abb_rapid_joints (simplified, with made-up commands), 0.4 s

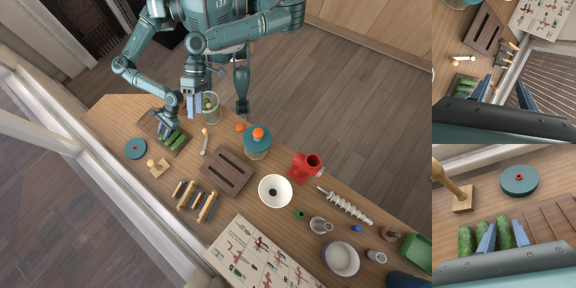R joints 70 36 -84 99 -149 98 101, 557 -235 40, 51 -47 -72, -65 -76 3, 35. L joints 116 15 -95 86 -105 74 152, 585 -3 310, 68 -10 -72, 70 -19 69, 53. Torso joints 408. Base. Camera 906 170 885, -33 -15 -93, -7 99 -14
T_ROB_R: MoveAbsJ [70.0,36.0,-84.4,99.1,-149.2,97.8,101.4], v10, fine, tool0;
T_ROB_R: g_MoveTo 34.7;
T_ROB_L: MoveAbsJ [115.8,15.5,-95.3,86.2,-104.8,73.8,151.7], v10, fine, tool0;
T_ROB_L: g_MoveTo 52.7;
Set_torso [407.6];
Set_base [0.0,0.0,0.0];

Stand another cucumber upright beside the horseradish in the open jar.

T_ROB_R: MoveAbsJ [69.8,36.2,-84.9,97.7,-149.4,96.2,101.1], v30, fine, tool0;
Set_base [0.2,0.0,0.0];
